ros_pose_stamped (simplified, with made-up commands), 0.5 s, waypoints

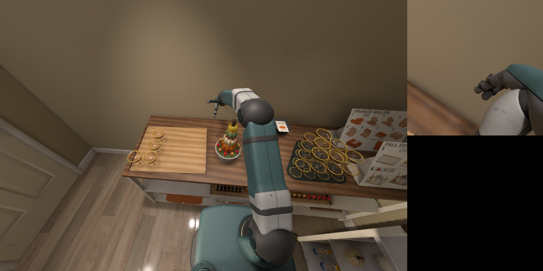R 773 174 232, 3 18 -98, 100 -2 3, 96, tips 15 -10 124, 22 103 125, 4 104 125. Base. Camera 16 181 858, 63 6 -77, 10 -99 0
pose: {position: {x: 0.7729, y: 0.1736, z: 0.2322}, orientation: {x: -0.708, y: -0.700, z: -0.075, w: 0.051}}
gripper: {position: 0.0960}
thumb: {thumb_x: 0.0151, thumb_y: -0.0097, thumb_z: 0.1236}
index: {index_x: 0.0216, index_y: 0.1034, index_z: 0.1247}
middle: {middle_x: 0.0036, middle_y: 0.1040, middle_z: 0.1249}
base: {forward: 0.0000, left: 0.0000, turn_left: 0.000}

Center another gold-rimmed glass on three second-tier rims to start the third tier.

pose: {position: {x: 0.6634, y: 0.3438, z: 0.2129}, orientation: {x: -0.567, y: -0.822, z: -0.039, w: 0.035}}
thumb: {thumb_x: 0.0152, thumb_y: -0.0097, thumb_z: 0.1236}
index: {index_x: 0.0215, index_y: 0.1036, index_z: 0.1246}
middle: {middle_x: 0.0036, middle_y: 0.1041, middle_z: 0.1246}
